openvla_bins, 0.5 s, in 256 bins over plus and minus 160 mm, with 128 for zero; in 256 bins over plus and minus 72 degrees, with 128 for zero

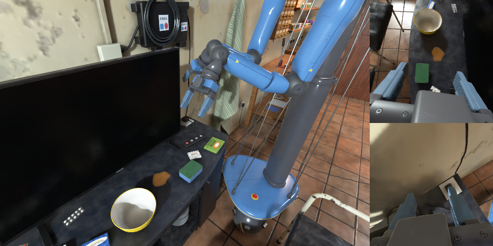R 28 -237 962, -47 45 76, 85 -2 53, 60. L 29 -51 670, -45 89 5, -66 -37 66, 88. Camera 1370, 0 -83 -55

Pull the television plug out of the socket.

138 133 128 162 107 107 163 151 143 129 122 111 133 239
